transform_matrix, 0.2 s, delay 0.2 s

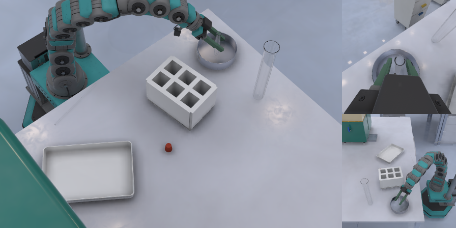R 525 443 833, 51 48 -71, 69 -73 0, 40. Camera 1335 -492 2391, -38 33 -86, 64 77 1
matrix: 0.518 0.685 0.513 0.525 0.484 -0.729 0.485 0.443 0.706 -0.003 -0.709 0.833; gripper: 0.040

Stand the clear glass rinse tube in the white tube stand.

matrix: 0.518 0.685 0.513 0.524 0.484 -0.729 0.485 0.443 0.706 -0.003 -0.709 0.835
